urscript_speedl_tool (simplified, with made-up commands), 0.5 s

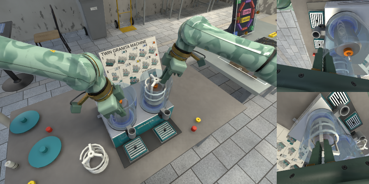R 104 374 399, -30 95 0, 0 0 -100, 8. L -58 388 249, 34 94 7, -26 2 96, 4. Base. Head 0 49. Camera 657, 0 75 66, 100 0 0

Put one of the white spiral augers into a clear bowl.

right: speedl(in_tool([0.010, 0.000, 0.037, 0.00, 0.00, 0.00]), a=5)
right: rq_move(254)
left: speedl(in_tool([0.000, 0.000, 0.000, 0.00, 0.00, 0.00]), a=5)
left: rq_move(255)
set_base([0.000, 0.000, 0.000])
set_head([0.00, 0.00])
